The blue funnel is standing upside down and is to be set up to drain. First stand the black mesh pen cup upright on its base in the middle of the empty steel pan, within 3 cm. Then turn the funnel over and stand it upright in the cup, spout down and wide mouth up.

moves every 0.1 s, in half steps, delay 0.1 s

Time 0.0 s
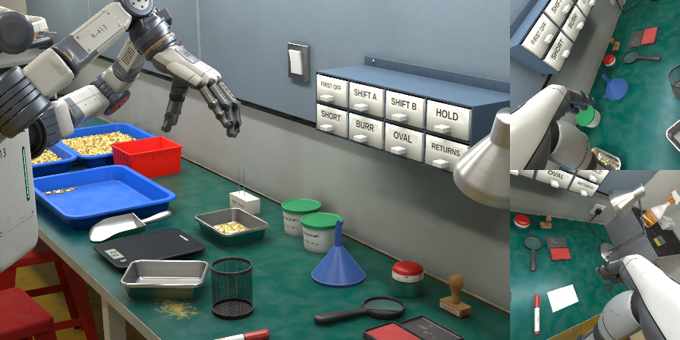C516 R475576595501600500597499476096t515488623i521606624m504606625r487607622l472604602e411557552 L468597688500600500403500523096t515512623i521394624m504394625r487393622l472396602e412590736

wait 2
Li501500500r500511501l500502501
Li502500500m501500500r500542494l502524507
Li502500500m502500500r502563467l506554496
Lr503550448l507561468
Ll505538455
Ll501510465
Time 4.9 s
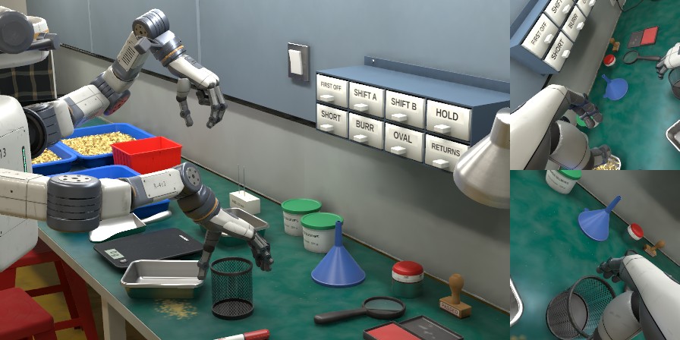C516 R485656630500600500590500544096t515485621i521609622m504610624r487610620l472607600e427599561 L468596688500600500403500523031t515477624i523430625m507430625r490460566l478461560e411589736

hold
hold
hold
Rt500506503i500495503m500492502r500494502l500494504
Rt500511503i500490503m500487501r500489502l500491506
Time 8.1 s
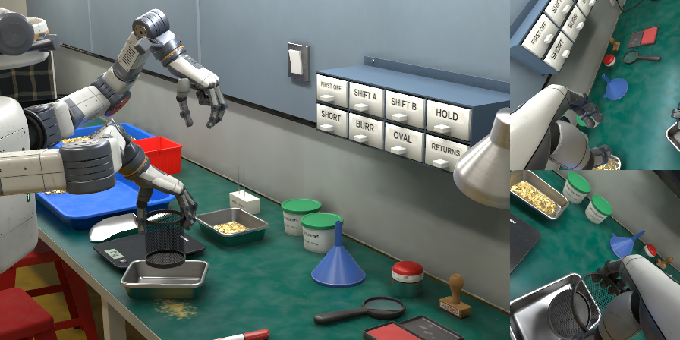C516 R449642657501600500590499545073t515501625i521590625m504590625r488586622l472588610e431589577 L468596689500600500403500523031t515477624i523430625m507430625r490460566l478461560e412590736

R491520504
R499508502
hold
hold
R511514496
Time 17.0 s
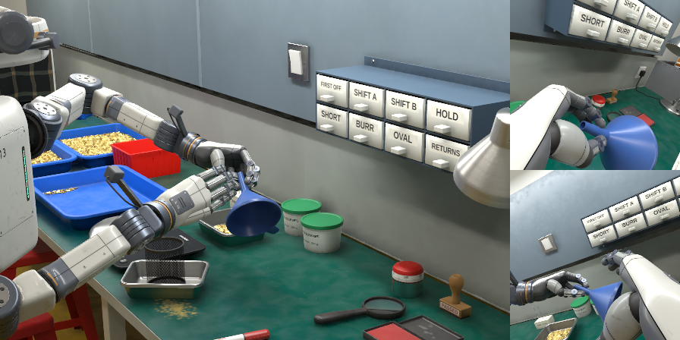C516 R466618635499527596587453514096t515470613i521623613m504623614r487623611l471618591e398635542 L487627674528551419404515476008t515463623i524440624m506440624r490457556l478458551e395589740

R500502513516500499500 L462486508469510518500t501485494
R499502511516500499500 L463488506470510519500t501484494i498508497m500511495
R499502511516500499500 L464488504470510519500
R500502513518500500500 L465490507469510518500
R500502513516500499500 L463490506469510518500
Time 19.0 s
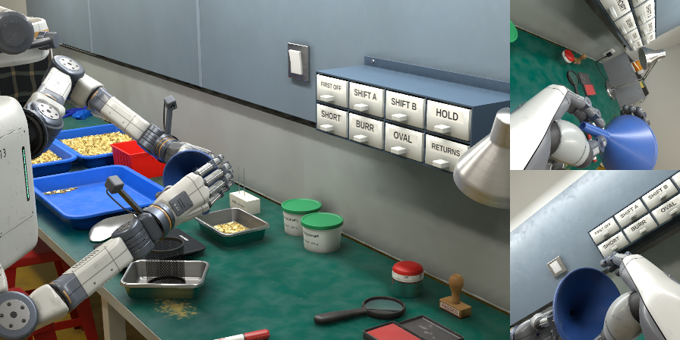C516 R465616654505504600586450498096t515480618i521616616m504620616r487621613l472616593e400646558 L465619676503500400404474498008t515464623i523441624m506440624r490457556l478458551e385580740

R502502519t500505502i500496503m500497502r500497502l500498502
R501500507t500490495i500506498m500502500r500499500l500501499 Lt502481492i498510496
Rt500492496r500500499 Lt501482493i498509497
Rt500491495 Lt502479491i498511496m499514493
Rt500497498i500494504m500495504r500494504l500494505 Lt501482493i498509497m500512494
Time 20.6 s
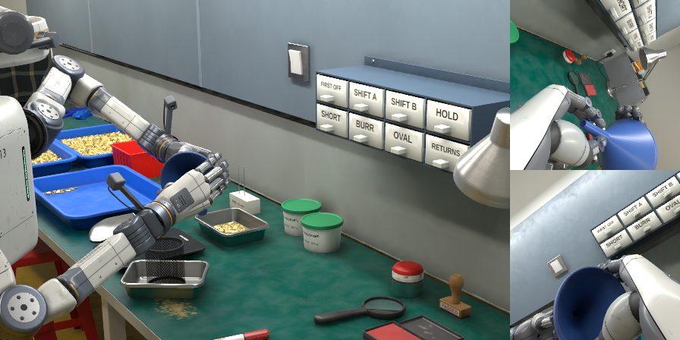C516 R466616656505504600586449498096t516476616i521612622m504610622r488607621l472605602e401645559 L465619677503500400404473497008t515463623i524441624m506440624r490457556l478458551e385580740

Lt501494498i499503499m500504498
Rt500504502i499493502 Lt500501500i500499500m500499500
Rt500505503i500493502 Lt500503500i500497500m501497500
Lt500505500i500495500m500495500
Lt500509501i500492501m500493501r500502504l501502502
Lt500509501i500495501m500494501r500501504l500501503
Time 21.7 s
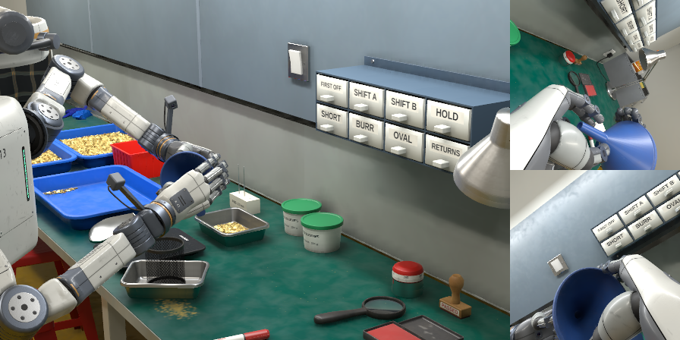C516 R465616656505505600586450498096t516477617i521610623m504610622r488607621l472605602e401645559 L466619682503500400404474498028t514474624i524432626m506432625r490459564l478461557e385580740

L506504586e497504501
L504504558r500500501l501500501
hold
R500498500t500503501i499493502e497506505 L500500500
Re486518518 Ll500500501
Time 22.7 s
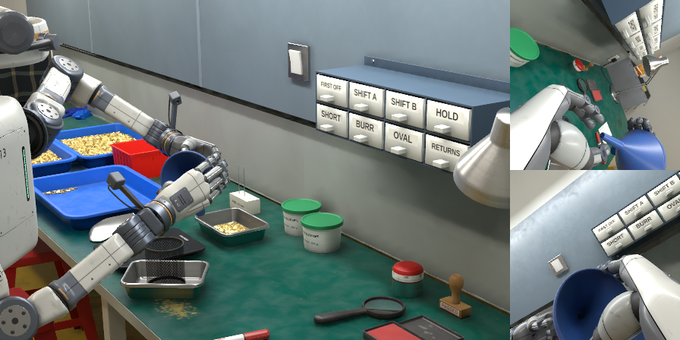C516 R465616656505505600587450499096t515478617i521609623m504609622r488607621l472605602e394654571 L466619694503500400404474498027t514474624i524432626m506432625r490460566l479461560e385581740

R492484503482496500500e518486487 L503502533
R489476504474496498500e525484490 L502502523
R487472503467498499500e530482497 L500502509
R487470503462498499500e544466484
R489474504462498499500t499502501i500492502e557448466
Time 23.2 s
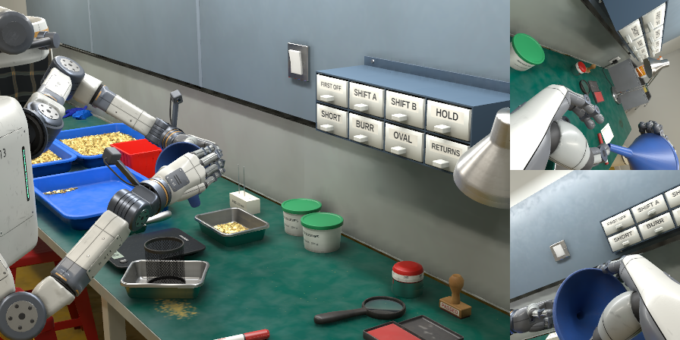C516 R463611657502530595586451513096t515478617i521609623m504609622r488607621l472605602e401648568 L466620699503500400404474498027t514474624i524432626m506432625r490460566l479461560e385581740

R489478504462496499500e564432458
R487480503462496499500e562424462
R487480503461496498500e557418471
R488484505462496499500e554412478
R488486505462496499500e547416490
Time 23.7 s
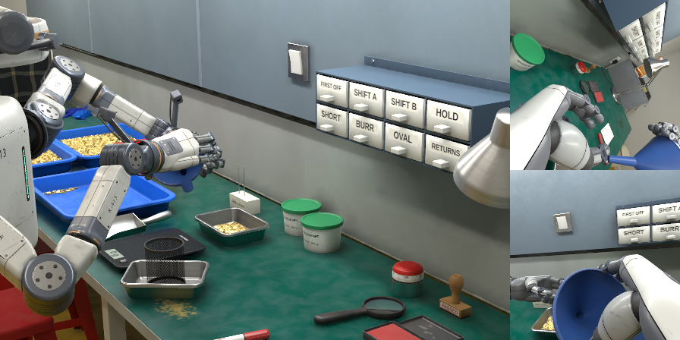C516 R459606657501561579585458532096t515477617i521608623m504609622r488607621l472605602e417628560 L466620699503500400404474498027t514474624i524432626m506432625r490460566l479461560e385581740

R489488504462496499500e540424505
R490488506462496499500
R490490506462496499500
R489492508462496499500
R490496506462498499500
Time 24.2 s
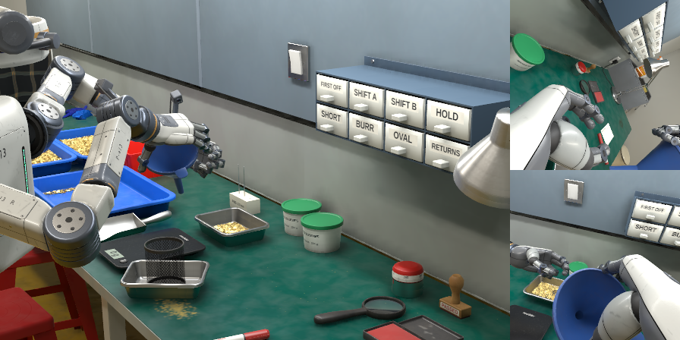C516 R456605658499585553583471548096t515477617i521608623m504609622r488607621l472605602e427609564 L466620699503500400404474498027t514474624i524432626m506432625r490460566l479461560e385581740

R486502506462498499500
R480510508462496499500
R480518508462496499500
R482528509462496499500
R484540510465496498500t500503500i499492501e505456534
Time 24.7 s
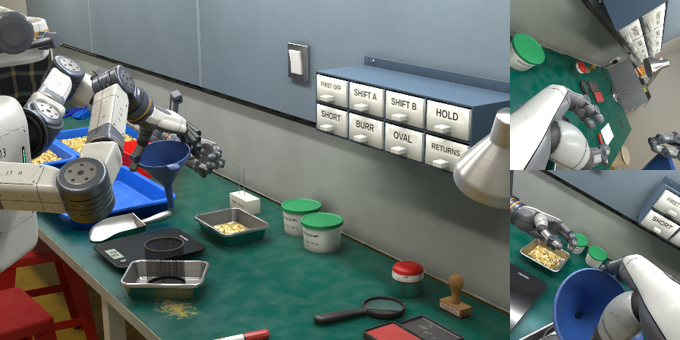C516 R452609659499598520582489557096t515477617i521608623m504609622r488607621l472605602e431595573 L466620699503500400404474498027t514474624i524432626m506432625r490460566l479461560e385581740

R485544508467496499500e503456526
R489538504474498498500t500503501i499491502m500497502r500499500l500499501e500462518
R493528501482498500500t500507503i500491504m500495503r500495500l500497502e499472515
R497514501t500509504i500490504m500494504r500493500l500495503
R500502500498500499500
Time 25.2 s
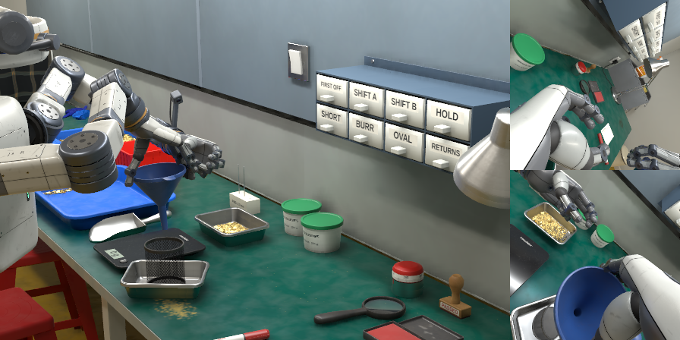C516 R449618659499600500580501560096t516480618i521608623m504605625r488602621l472601604e431587578 L466620699503500400404474498027t514474624i524432626m506432625r490460566l479461560e385581740

R500500500
Rt499507502i499485505m500498500
hold
hold
R501514498500500504500e500504496
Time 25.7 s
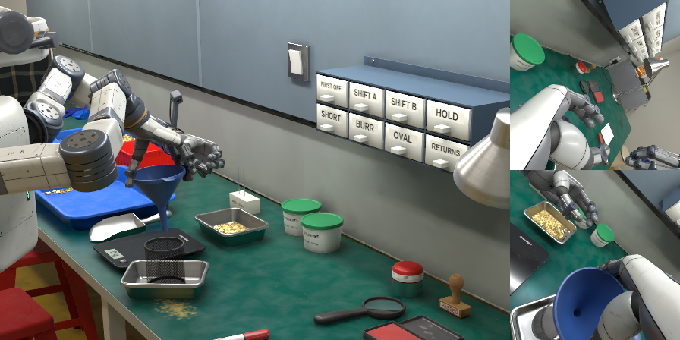C516 R449618659500600500580500560096t516479619i521608623m504601626r488600621l472599605e431587578 L466620699503500400404474498027t514474624i524432626m506432625r490460566l479461560e385581740

R504536497503500508500e499504488
R505558494504500511500e498506481
R505574494505500512500e499524479
R503578495504500509500
R499576497
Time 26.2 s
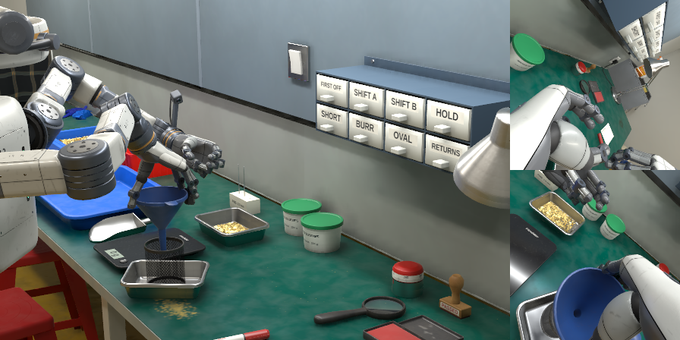C516 R450633658491600503580506560096t516479618i521608623m504601626r488600621l472599605e431592574 L466620699503500400404473498027t514474624i524432626m506432625r490460566l479461560e385581740

R498562499
R499546502
R500528500
R500512500
hold
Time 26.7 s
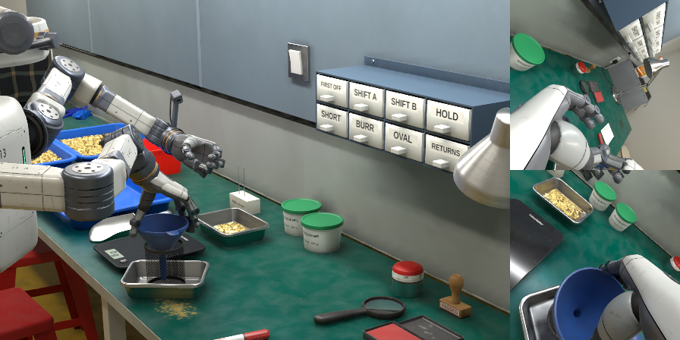C516 R450644658491600503580505560096t516479618i521608623m504601626r488600621l472599605e431598573 L466620699503500400404474498027t514474624i524432626m506432625r490460566l479461560e385581740

hold
R500500500
R500504500
R500508500
R500510500
R500510500
R500510500
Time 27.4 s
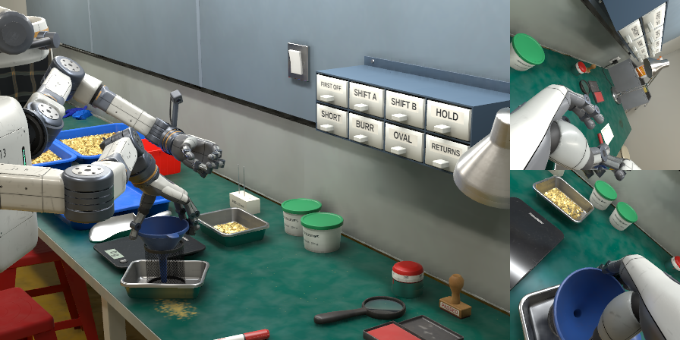C516 R450646658491600503580505560096t516479618i521608623m504601626r488600621l472599605e430599573 L466620699503500400404474498027t514474624i524432626m506432625r490460566l479461560e385581740

R500510500
R500500500
hold
hold
hold
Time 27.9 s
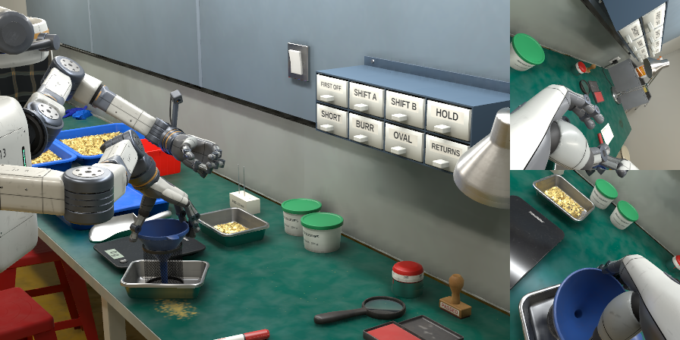C516 R450647658491600503580505560096t516479618i521608623m504601626r488600621l472599605e430600573 L466620699503500400404474498027t514474624i524432626m506432625r490460566l479461560e385581740

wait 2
Rt498508502i500486504
Rt499504501i500493502
Rt500499500i500501500
R501500498500502500500t500498499i499503499m500503500r500503500l500502499
Rt501497498i500507496m500505499r500505500l500504498
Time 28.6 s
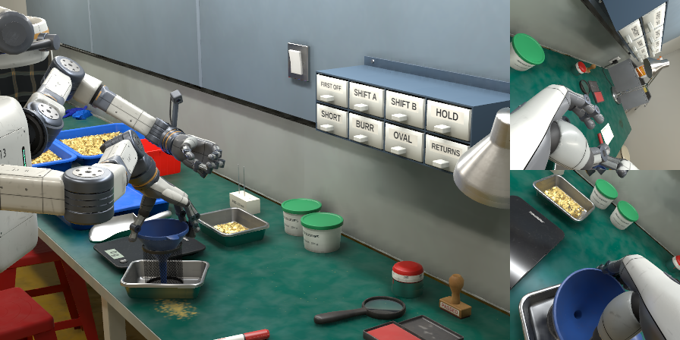C516 R450647658491600503580505559096t515476617i521610623m504602626r488600621l472600605e430600573 L466620699503500400404474498027t514474624i524432626m506432625r490460566l479461560e385581740

R500500500t500494496i500512493m500515493r500516495l500510494
Rt498494495i500509493m500514493r500516493l500514490
Rt499498497i500504496m500510494r500511494
Rt500504502i500499500r500505497
R500486500
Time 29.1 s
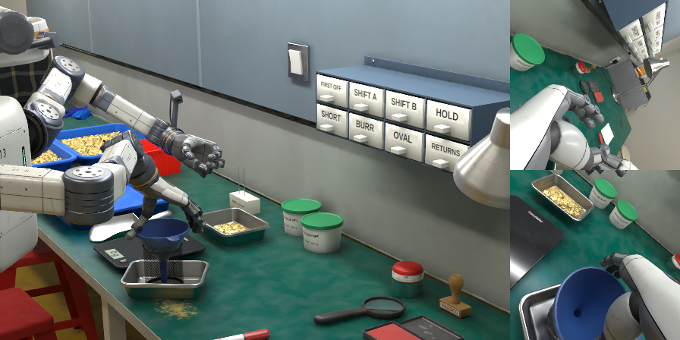C516 R450647658491600503580505559096t515471613i521619616m504618618r487618615l472614595e430600573 L466620699503500400404474498027t514474624i524432626m506432625r490460566l479461560e385581740

R503466499
R500448496t500502501
R493432487
R479430476
R463438468
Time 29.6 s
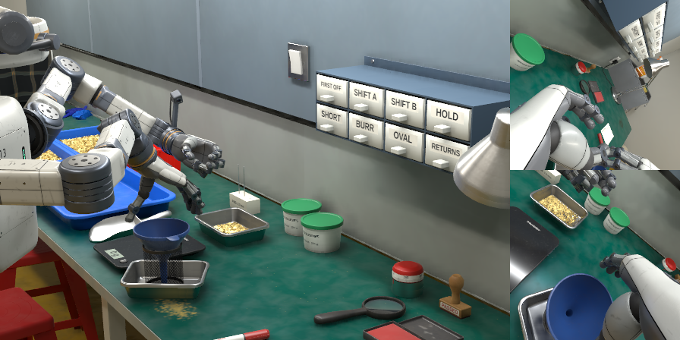C516 R448632655491600503580505559096t515476616i521618617m504618618r487619614l472615595e430593571 L466620699503500400404474498027t514474624i524432626m506432625r490460566l479461560e385581740

R463450468
R471464474
R483480485
hold
hold
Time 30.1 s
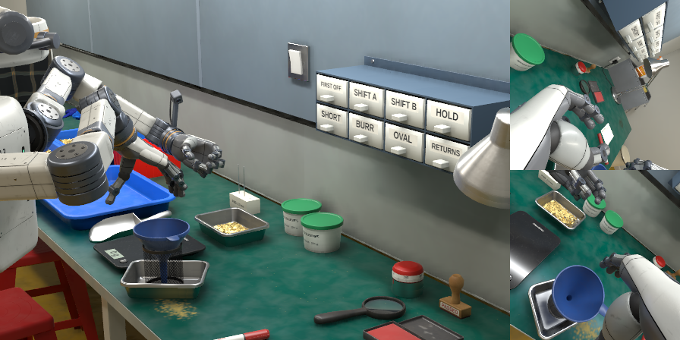C516 R441624650491600503580505559096t515476616i521618617m504618618r487619614l472615595e429588566 L466620699503500400404474498027t514474624i524432626m506432625r490460566l479461560e385581740

hold
hold
hold
hold
hold
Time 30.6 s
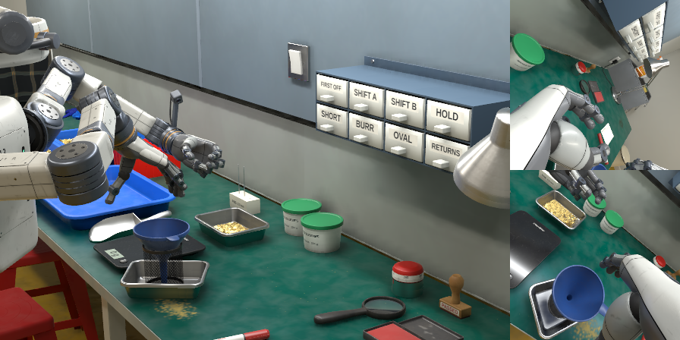C516 R441624650491600503580505559096t515476616i521618617m504618618r487619614l472615595e429588566 L466620699503500400404474498027t514474624i524432626m506432625r490460566l479461560e385581740

hold
hold
hold
hold
hold
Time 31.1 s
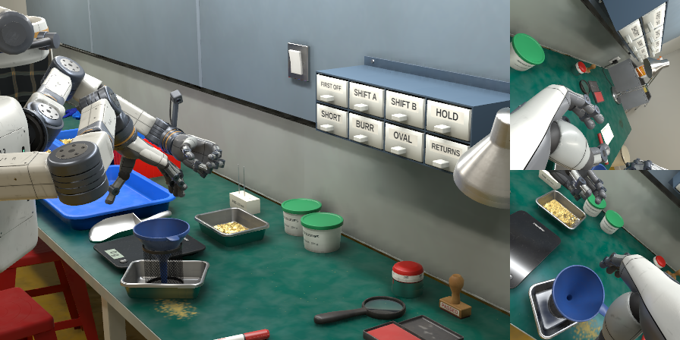C516 R441624650491600503580505559096t515476616i521618617m504618618r487619614l472615595e429588566 L466620699503500400404474498027t514474624i524432626m506432625r490460566l479461560e385581740

done
